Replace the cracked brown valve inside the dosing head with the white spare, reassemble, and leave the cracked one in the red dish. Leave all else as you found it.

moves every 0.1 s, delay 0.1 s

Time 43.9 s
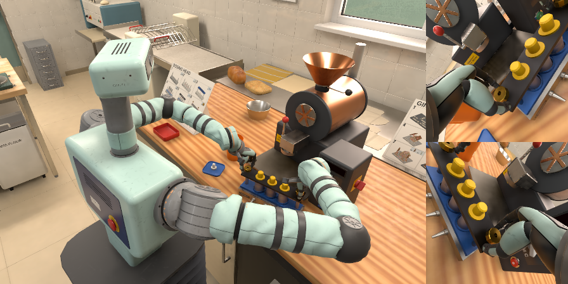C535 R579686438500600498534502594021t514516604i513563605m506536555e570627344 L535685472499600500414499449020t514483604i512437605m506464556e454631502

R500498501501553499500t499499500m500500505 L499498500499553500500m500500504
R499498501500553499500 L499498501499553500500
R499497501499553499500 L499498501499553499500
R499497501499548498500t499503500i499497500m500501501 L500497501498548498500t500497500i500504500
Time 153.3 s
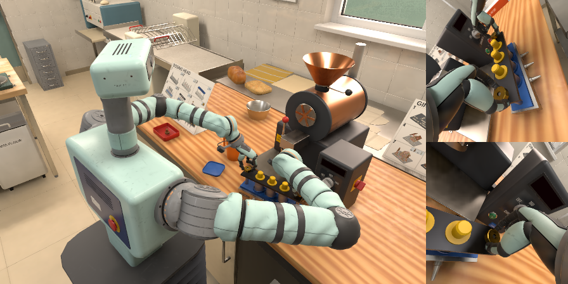C535 R580686438499600501595501532013t511521604i513557605m505537553e570631355 L536686472499600501407499536013t513477604i513441605m506462553e447633507

R498498501499528498500t500504499i500497499m500499500 L499498500499529499500t500497499i500504499
R499498501499509499500t499499500i500501500 L498499500499510500500t500501500i500499500
Rt500499500i500501500 Li500499500
R498498500499495500500t501498500i500502500 L499499499500495500500t499502500i500499500
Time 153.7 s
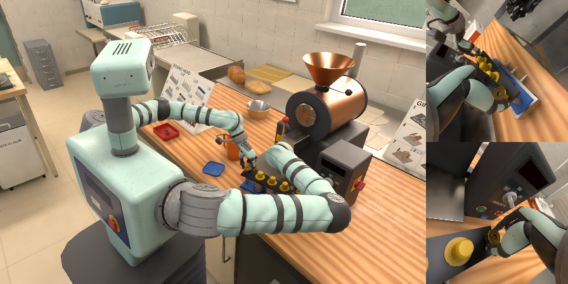C535 R580686438500600501600500497015t510520604i513559605m505536553e570632366 L536686472500600500425500566015t514479604i512440605m506462553e449635505

R498498500499476500500t501498500i500502500 L499499500500476500500t500502500i500498500
R499499500500458500500t501497500i501503500 L498498500500457500500t500503500i500497500
R499498499501451500500m500500501 L497498498500451500500i500497500e497497502
R499498498501449500500t501498500i500502500m500500505 L498498497500450500500t500503500i500499500m500501501e503511496
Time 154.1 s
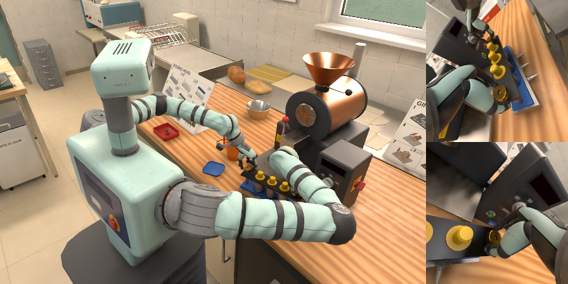C535 R579686439499600499592501539019t511517604i513562605m505536553e570633358 L535686473499600500404499527019t514481604i512437605m506462553e447631507

R499498498501448500500 L500498499500448499500m500501504
R500499499500447500500m500500505 L500499500501447499500i500501500m500502506
R500499500501447500500t501499500m500500505 L500498500501447500500t499501500m500501506
R500498500501448501500 L500498501501448500500m499500505
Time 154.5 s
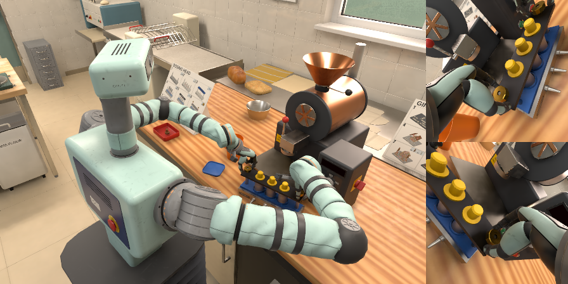C535 R579686438500600498536502593021t512516604i513563605m505536559e570629345 L536686472500600499413499451020t513483604i512437605m506464557e451634504

R501497500501448501500 L499498500501448500500m499499504
R500497501501446501500 L498499499501446501500t500501500e538485468
R498498501501447501500t500502500i499498500 L498498499501447501500t500498500i500503500
R497498501501466501500t500508500i499492500 L498497499501467501500t500492500i500509500
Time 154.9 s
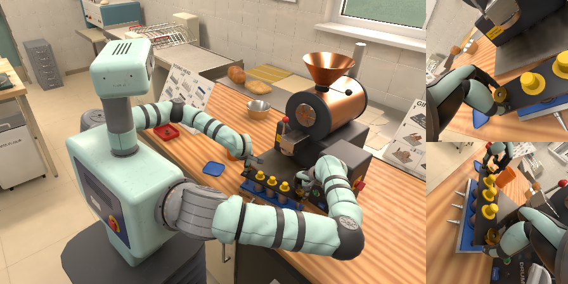C535 R580686438501600499458501591021t513515604i513563605m505536562e570631349 L536686472501600499476499403021t513484604i512437605m505464562e466631492

R497498501500488501500t500504500i500495500 L498498499501489501500t500499500i500503500
R497497500t501505500i501495499 L497498500t500493499i501507499m500500499
Rt501511498i502490497m500500498 Lt501487497i502511497m500500497
Rt501517495i502484495m500500497 Lt501482495i502516495
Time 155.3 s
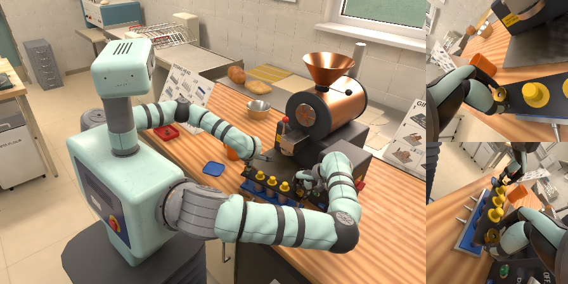C535 R580686439500600500440500580015t513520604i513558605m505536562e570634354 L536686472500600500495500400015t513481604i513442605m505463561e472627486

R498498500500504500500 L498498500500504500500m500500497
R498498500500525499500t502517495i502484495m500500497 L498499500500525500500t502482495i502516495m500500497
R499498500500547499500m500500497 L498499500499546500500e471515528
R498498500500552499500 L497498500499552500500m500500497
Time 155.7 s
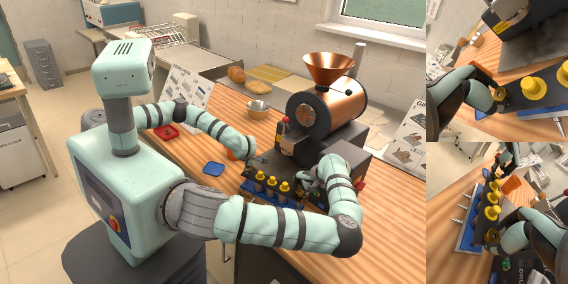C535 R580686438500600499464501593013t512521604i513557605m505536558e570633351 L536686472500600500469500405013t513479604i513443605m505463557e469629489

R498498500501550500500m500500497 L498498500500551499500
R498498500501549500500 L499499500500551499500t499484496m500500498
R498498500501550500500 L498498500500551500500
R498498500501552499500i502485496m500501498 L498498500499551500500m500499498
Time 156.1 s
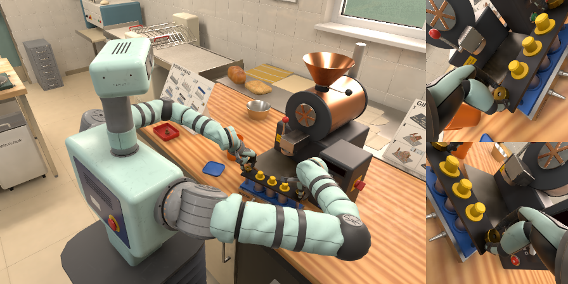C535 R580686438499600499539502592013t511521604i513557605m505536555e570626345 L536686472499600500411499454013t514478604i513442605m505463555e454634501

R498498500500553499500 L498499500499553500500
R498498501500553499500 L498498500499554499500
R498498501500554499500 L498498500499553499500
R498497501499551498500t503513497i501487497 L498498501499550499500t500488497i502514497
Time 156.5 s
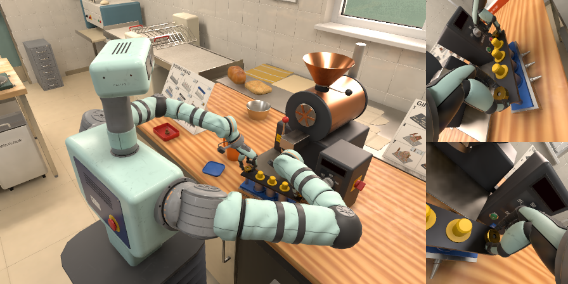C535 R580686438498600501593501535013t511521604i513557605m505537553e571630354 L536686472499600501405499532013t513478604i513441605m505462553e447633507

R498497501499532498500t501505499i500495499 L499498500498533499500t500495499i501506499
R498498501499512499500t500499500i500501500 Lt500501500i500500499
Lt500501500i500499500
R499498500499497499500t501498500i501501500 L498499499500497500500t500502500i500498500
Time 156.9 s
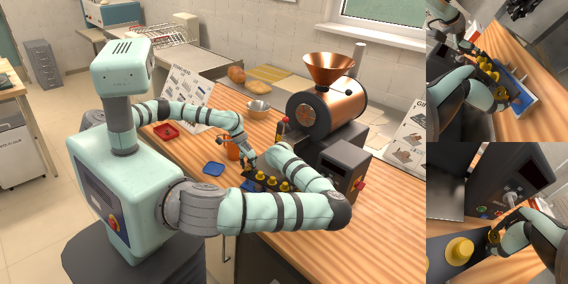C535 R580686439500600500600500497016t510520604i513559605m505537553e570630366 L536686472500600500425500566015t514479604i513440605m505462553e449636505

R499498500500480500500t501498500i501502500 L498499500500480500500t500502500i500498500
R499498500500461500500t501497500 L499499500500461501500t500503500i500497500
R499498499500451500500i500502500 L498498498500451500500e496494504
R499499498500447500500m500500502e500492462 L498498498500448500500t500503500m500500502e502509498
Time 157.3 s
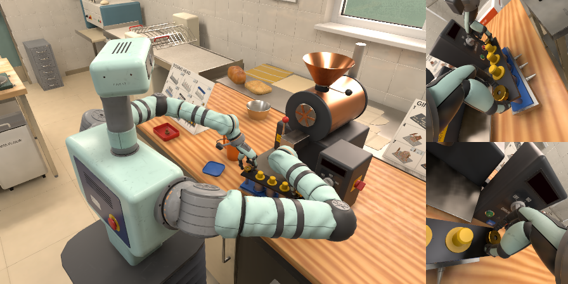C535 R579686439500600499593501536019t511518604i514561605m505537553e570631359 L536687472499600500405499531019t514481604i513437605m505462553e447632506

R499499498500447500500i499501500m500500505 L499498499500447499500t499502500i500501500m500501505
R500498499501447501500t501499500i499501500 L500498500501448499500t499502500i500501500m500500505
R500498500501448501500m500500505 L500498500501449500500m500500505
R500497500501450500500i500501500m500500504 L500498500501450500500m500500505
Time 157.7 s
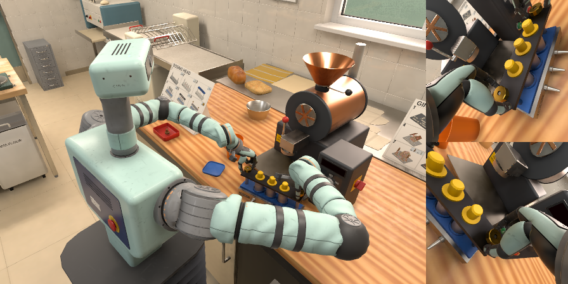C535 R579687438500600498539502592021t512516604i513562605m505537558e570627346 L536686472500600499411499454021t513484604i513437605m505463558e451634504

R500497501501451500500m500500504e499514505 L499498500501450500500
R500498501501449501500 L498499500501448501500
R499499500500445502500i500499500 L498499499501445501500t500499500i500501500m500500501e539479465
R497498500501459501500t500506500i500494500 L498498499501460501500t500493500i500506500
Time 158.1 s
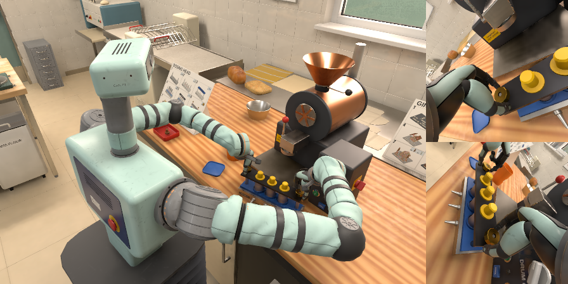C535 R580686438501600499463501593021t512516604i513563605m505537562e570631348 L536687472501600499470499405021t513484604i513437605m505463562e465632493

R497497501501483501500t500508500i500491500 L498497500501484501500t500492500i500509500
Rt500505500i500495499 Lt500495499i500505499
Rt501509498i501491497m500500497 Lt501490498i501508498m500500498
Rt502516495i502485495 Lt502484495i502514495m500500497
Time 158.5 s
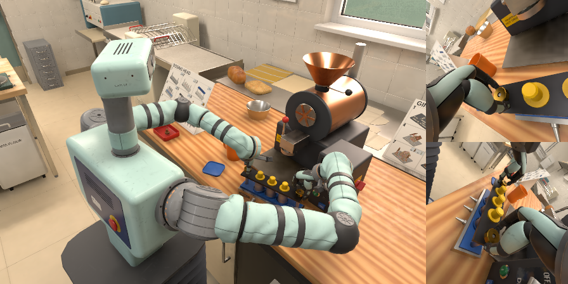C535 R580686439500600500440500580015t512520604i513558605m505537562e570634354 L536686472500600500495500400015t513481605i513442605m505463562e472627487

Ri502486496
R498498500500501500500t502516496i502486496m500500497 Lt501483496i502515496m500500497
R498498500500518499500t501514497i502487497 L498498500500517500500t501485497i502513497
R498498499499542499500t501513497i501489497m500500497 L498498500500542500500t501486497i501512497m500500497
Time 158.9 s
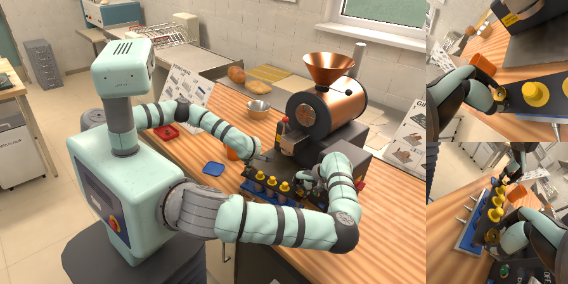C535 R580686439500600500444500583014t513521604i513557605m506537558e570634354 L536687472500600500490500400014t513479604i513443605m505463558e472627486

R498498499500552499500t501512497m500500497 L498498500500552500500t501487497i501511497
R498498500501551500500i501489498 L498498500500551499500t500488497m500500497
R498498500501549500500t502511498i501490498m500500498 L498499500499550499500t499489497i502511497
R498498500500550500500t503511498m500500498 L498499500499551500500m500500498
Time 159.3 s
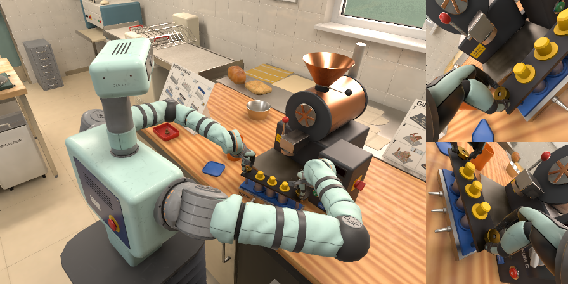C535 R580686438500600499516501599014t511521604i513558605m506537555e570627345 L536686472500600500425500434013t514479604i513442605m505463555e459633498

R498498500501551499500 L498498500500551500500t499490497m500499498
R498498501501552499500t503510498m500501498 L498498500499552499500i501511498
R499498501500553499500i502490498 L498498500499553500500t499491498
R498498501499554499500i502491498 L498498501499553500500
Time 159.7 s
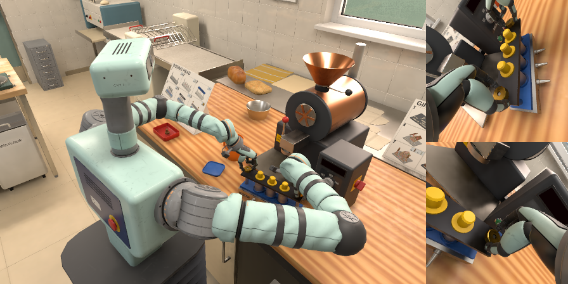C535 R580686438498600500581501559014t511521604i512557605m506538553e570628349 L536687472499600501400499506014t513478604i513441605m505462553e447634506

R498498501499554499500t503510498 L499498501498553499500t499492498
R498498501499539498500t501505499i500496499 L499498500498539499500t500497499i501506499
R498498501499517498500t500499500i499500500 L499498499499518499500t500501500i500499500
Ri499501500
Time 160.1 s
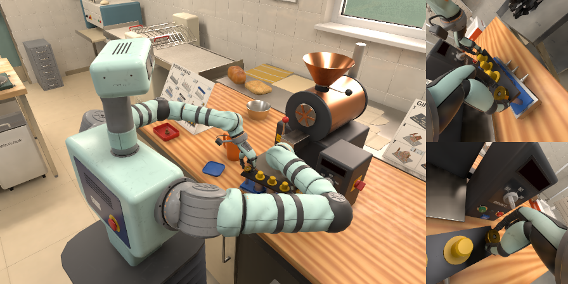C535 R580686439500600501600500498015t511520604i513558605m506538552e570630365 L536686472500600500424500565014t513479604i512441606m505462553e448636505

Rt501498500i500501500 L498498499t500501500i500498500
R499498499499486500500t501498500i500502500 L498499500500486500500t500502500i500498500
R499499500499465500500t500496500i500503500 L499499500500465501500t500503500i500497500
R499499499500453500500t500497500 L498498499500452500500i500497500e495487506
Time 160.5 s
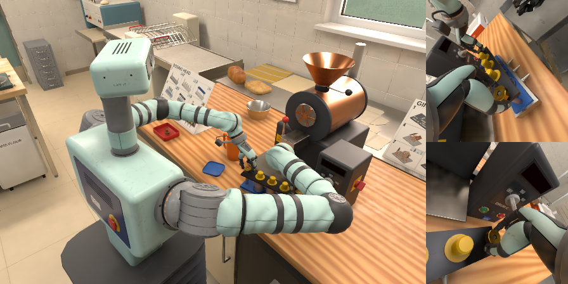C535 R580686439500600499599501513018t511518604i512560605m506538552e570631364 L536687472499600501415499553018t513480604i512438606m505462553e448635505

R499498498501448500500m500499504 L498498497500449499500t500503500i501499500m500501502e499504500
R499498499501446500500t501499500m500498506 L499498498500448499500m500501505
R499498500501447500500m500499507 L500498500500447500500t499502500
R500498500500448501500m500500506 L500499500500448500500m500500505
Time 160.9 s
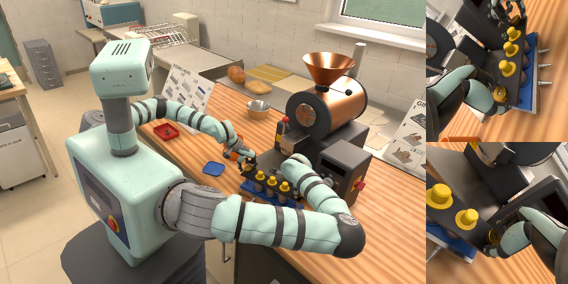C535 R579686438500600499561501579021t512516604i512562605m506536557e570630348 L535686472499600499402499478021t513483604i513436606m505463556e448634506

R501498500501450501500i501501500 L500499500501450500500m500500505
R501497500502451501500m500500503 L499499500501451500500
R500497500501449500500 L498498500501449500500
R498498501500445500500 L498499499501445501500m500500501e539483466
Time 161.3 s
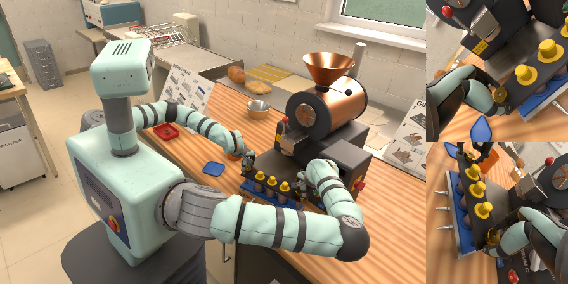C535 R580686438501600499489501599022t512516604i513563605m506537562e570627345 L536687472501600498446499416021t513484604i513436606m505463561e460634498

R497498501501454501500t501505500i500495500 L498498499501454501500t500496500i500506499m500500501
R498497501501476502500t501511500i500489500 L498497500501477501500t500490500i500512499
Rt501503500i500497500 L498498500501494501500t500497500i500504499
Rt501506499i501494499m500500498 L497498500t501494499i501505499m500500498
